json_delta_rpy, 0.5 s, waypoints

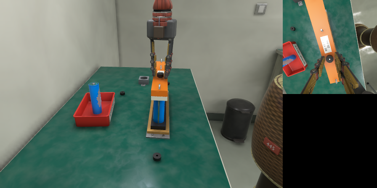R 512 -255 201, -1 0 -100, -85 53 1, 34. Base. Camera 725 379 444, -19 -87 -45, -98 22 -1

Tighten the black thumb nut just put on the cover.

{"arm": {"position": {"x": 0.2, "y": -0.2, "z": -0.5}, "rotation": {"roll": 0.3, "pitch": 0.0, "yaw": 63.6}, "grip": 0.11}, "base": {"forward": -0.1, "left": -0.8, "turn_left": 0.0}}
